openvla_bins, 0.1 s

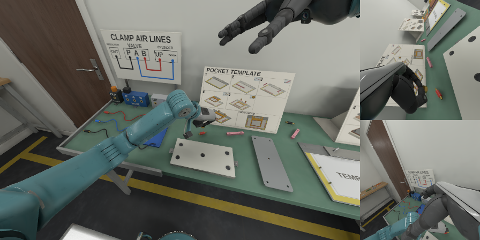R 108 -150 224, -82 50 28, -14 -66 74, 96, tips 15 -12 123, 21 106 124, 4 106 125. L 106 22 546, 1 44 90, -95 28 -13, 0, tips 17 -37 106, 19 -52 108, 6 -44 66. Base. Head 13 43. Camera 491, 0 -73 -69

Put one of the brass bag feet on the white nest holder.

128 128 128 128 128 128 255 128 128 128 128 128 128 128 128 128 142 139 123 128 133 133 1 128 128 128 128 128 128 128 128 128 128 128 128 128 128
